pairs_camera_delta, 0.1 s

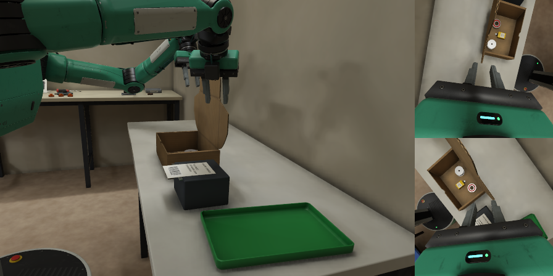R 24 -103 718, 8 75 66, 98 6 -18, 35. L -56 -207 1055, 13 98 -16, -94 7 -34, 30. Base. Camera 1156, 3 -96 -27

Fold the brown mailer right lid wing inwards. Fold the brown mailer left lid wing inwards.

R: position x=+12 y=-1 z=-3 rotation rx=-0.7 ry=-8.7 rz=-2.3 grip=-3 | L: position x=+3 y=+0 z=+1 rotation rx=+0.5 ry=+0.8 rz=+0.8 | base forward=+0 left=+0 turn_left=+0.0
